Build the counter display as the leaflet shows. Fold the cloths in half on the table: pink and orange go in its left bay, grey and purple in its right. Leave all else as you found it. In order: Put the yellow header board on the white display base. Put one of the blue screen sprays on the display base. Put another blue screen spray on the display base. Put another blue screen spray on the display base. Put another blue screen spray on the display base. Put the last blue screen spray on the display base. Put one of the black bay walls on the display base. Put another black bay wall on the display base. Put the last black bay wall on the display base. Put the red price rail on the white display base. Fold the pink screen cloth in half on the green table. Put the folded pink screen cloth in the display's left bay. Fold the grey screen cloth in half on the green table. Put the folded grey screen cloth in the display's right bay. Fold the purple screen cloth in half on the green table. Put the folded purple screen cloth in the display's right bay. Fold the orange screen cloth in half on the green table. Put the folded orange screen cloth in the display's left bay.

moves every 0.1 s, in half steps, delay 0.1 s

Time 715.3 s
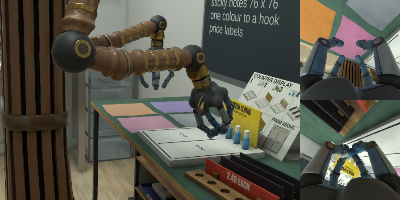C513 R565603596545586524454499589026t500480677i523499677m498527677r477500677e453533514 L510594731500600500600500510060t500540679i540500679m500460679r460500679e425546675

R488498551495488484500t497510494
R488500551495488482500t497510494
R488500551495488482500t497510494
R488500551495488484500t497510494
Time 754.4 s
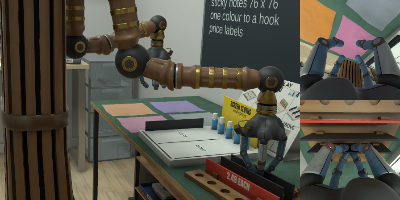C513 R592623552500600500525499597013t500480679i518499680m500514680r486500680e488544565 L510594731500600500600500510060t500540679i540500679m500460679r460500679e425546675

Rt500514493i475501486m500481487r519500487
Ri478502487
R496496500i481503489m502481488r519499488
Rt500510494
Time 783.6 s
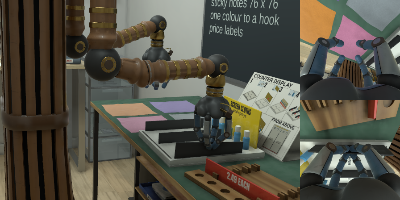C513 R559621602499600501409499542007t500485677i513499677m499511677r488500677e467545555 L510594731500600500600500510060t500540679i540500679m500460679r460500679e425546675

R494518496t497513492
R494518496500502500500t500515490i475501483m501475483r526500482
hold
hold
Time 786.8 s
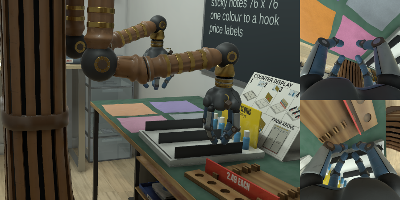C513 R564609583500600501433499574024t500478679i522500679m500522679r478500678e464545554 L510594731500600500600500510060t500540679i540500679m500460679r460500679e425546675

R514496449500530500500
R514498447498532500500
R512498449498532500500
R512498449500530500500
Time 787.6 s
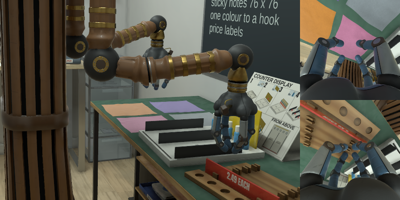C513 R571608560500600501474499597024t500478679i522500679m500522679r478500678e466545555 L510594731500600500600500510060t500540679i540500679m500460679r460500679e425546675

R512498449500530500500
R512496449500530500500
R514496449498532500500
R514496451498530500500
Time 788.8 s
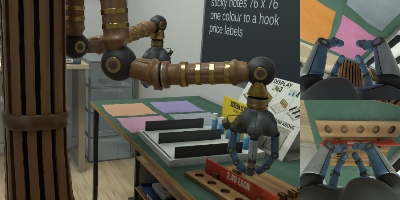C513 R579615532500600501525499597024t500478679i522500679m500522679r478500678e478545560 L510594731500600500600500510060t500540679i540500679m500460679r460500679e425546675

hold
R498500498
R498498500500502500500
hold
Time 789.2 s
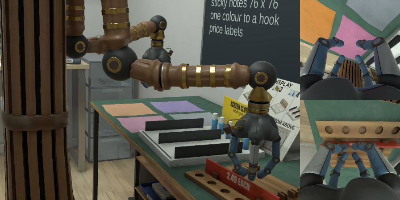C513 R580617531500600500525500597024t500478679i522500679m500522679r478500678e479545560 L510594731500600500600500510060t500540679i540500679m500460679r460500679e425546675

hold
R498504500
R498512500
R496518502
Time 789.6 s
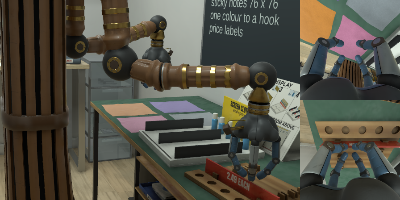C513 R580618531500600500526500597024t500478679i522500679m500522679r478500678e480545560 L510594731500600500600500510060t500540679i540500679m500460679r460500679e425546675

R496522502
R498524500
R498524500
R498520500
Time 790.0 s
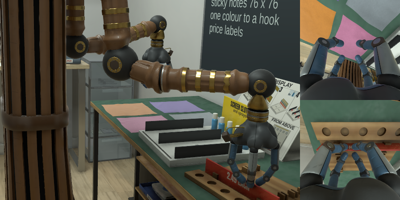C513 R579623531500600500526500597024t500478679i522500679m500522679r478500678e480545560 L510594731500600500600500510060t500540679i540500679m500460679r460500679e425546675

R498514502
hold
R500500500
hold
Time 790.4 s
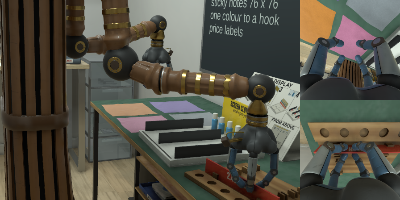C513 R579626531500600500526500597024t500478679i522500679m500522679r478500678e480545560 L510594731500600500600500510060t500540679i540500679m500460679r460500679e425546675

R498498500
Rt500503500i497500500m500497500r502500500
Rt500505500i495500500m500495500r504500500
Rt500505500m500495500
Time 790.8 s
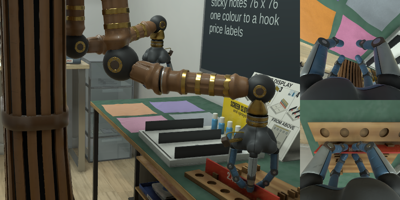C513 R580626531500600500526500597022t500479679i521500679m500521679r478500679e480545560 L510594731500600500600500510060t500540679i540500679m500460679r460500679e425546675

Rt500500499i495500500m500494500r505500500
Rt500499500i499500500m500494500r505500501
Rm500494499r505500500
R498498500m500494499r506500499
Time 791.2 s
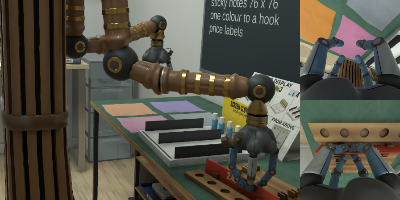C513 R579626531500600500526500597015t500480679i518499680m500515680r484500679e480545560 L510594731500600500600500510060t500540679i540500679m500460679r460500679e425546675

Rm500499499r506500499
hold
R496498498t500508496i488501494m500489494r509500494
Rt500515492i477501487m500478487r519500487
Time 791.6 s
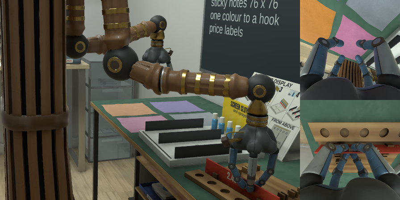C513 R579626531500600500526500597013t500480679i519499680m500513679r488500680e480545560 L510594731500600500600500510060t500540679i540500679m500460679r460500679e425546675

R496498500t500520488i470501480m500470480r527500480
Ri474502483
Ri477505485
Ri478506486r527499481
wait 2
R498496500
R498492500i479507486
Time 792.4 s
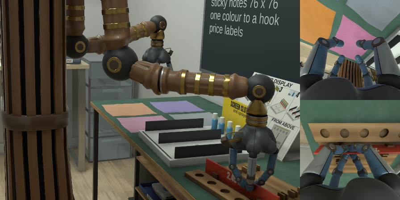C513 R579626531500600500526500597007t500484677i513496677m499511678r489500678e479545560 L510594731500600500600500510060t500540679i540500679m500460679r460500679e425546675

R498486500
R498482500
R498474502i479508486m501472480r527498481
R496464502
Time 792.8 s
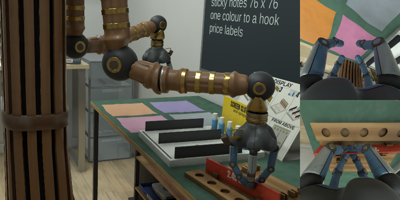C513 R579623530500600500526500597007t500484677i513497677m499511678r489500678e479545560 L510594731500600500600500510060t500540679i540500679m500460679r460500679e425546675

R498454500
R496450500t499516490i479509486
R490448505
R479452510500502500500
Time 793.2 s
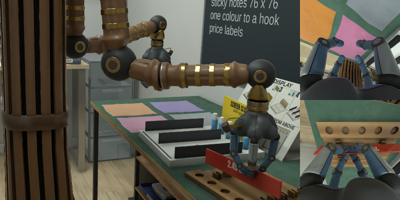C513 R579614531501600500526500597007t500484677i513497677m499511678r489500678e478545559 L510594731500600500600500510060t500540679i540500679m500460679r460500679e425546675

R463464517500506500500t499516490i479510486
R448478524502508502500
R440488530502508502500t499516490i480511486m500471479r527497480
R437492531502508500500
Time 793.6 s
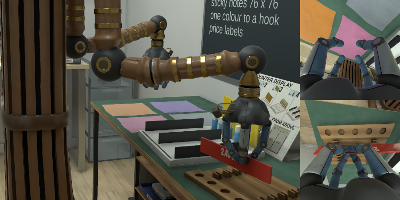C513 R572606534501600500530500596007t500484677i513497677m499511678r489500678e470545556 L510594731500600500600500510060t500540679i540500679m500460679r460500679e425546675

R437492533502508500500e432494465
R437492531502508500500e436490467
R437492531502508500500t499516491i480512487
R435492531502510500500t499515491
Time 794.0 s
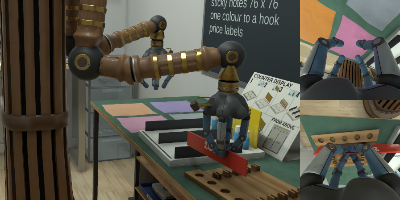C513 R558604542501600500536500593006t500484677i513497677m499511678r489500678e454544549 L510594731500600500600500510060t500540679i540500679m500460679r460500679e425546675

R437494531502508502500t499515491
R439494536502508502500t499515491i480513487r528496480
R449496542t499515491m500470479
R456500551502504500500t499515491
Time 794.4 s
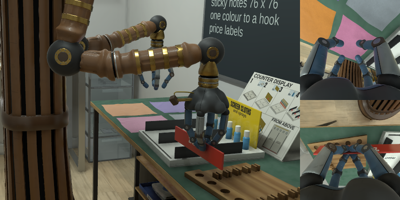C513 R545603549501600500542500591006t500484677i513497677m499511678r489500678e440540545 L510594731500600500600500510060t500540679i540500679m500460679r460500679e425546675

R464504557t499515491
R469504562t499515491i481514487m501470478
R471506562t499515491
R471506562t498515491r528495480
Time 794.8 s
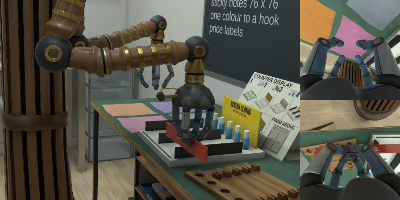C513 R537604562501600500544500590006t500484677i513498677m499511678r489500678e434538543 L510594731500600500600500510060t500540679i540500679m500460679r460500679e425546675

R469504562t498515491
R469504564t498515491
R471506564t498515491i481515488
R471506562t498515491
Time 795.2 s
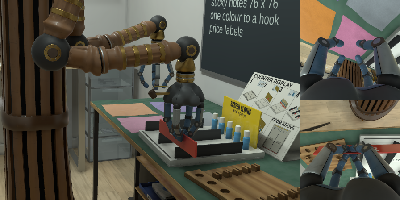C513 R531605576501600500544500590006t500484677i513498677m499511678r489500678e432537542 L510594731500600500600500510060t500540679i540500679m500460679r460500679e425546675

R471504562t498515491m501469477r528495479
R471504564t498514491
R471506564t498514491
R469506562t498514491
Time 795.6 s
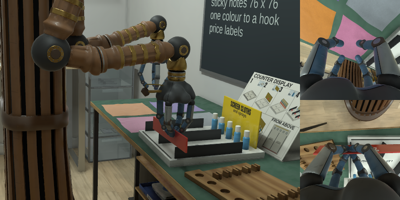C513 R525607591501600500544500590007t500484677i513498677m499511678r489500678e432537542 L510594731500600500600500510060t500540679i540500679m500460679r460500679e425546675

R469506562t498514491
R471504562t498514491
R474504554t498514492i482515488
R478504549t498514492
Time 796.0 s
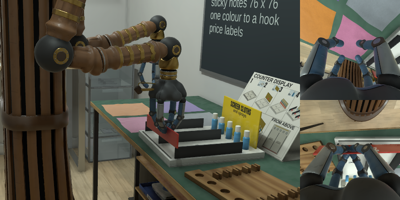C513 R519608605501600500544500590007t500484677i513498677m499511678r489500678e434538544 L510594731500600500600500510060t500540679i540500679m500460679r460500679e425546675

R481502541t498514492r528494479
R484502531t498514491
R486502523t498514492
R491500517t498514492
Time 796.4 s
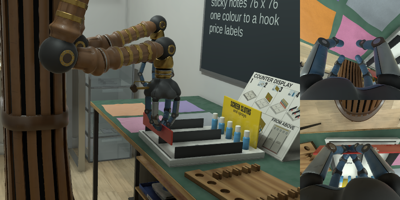C513 R515609614501600500544500590007t500484677i513498677m499511678r489500678e436539545 L510594731500600500600500510060t500540679i540500679m500460679r460500679e425546675

R495498508t498514492
Rt498514492
Rt498514491m501468476
Rt498514491
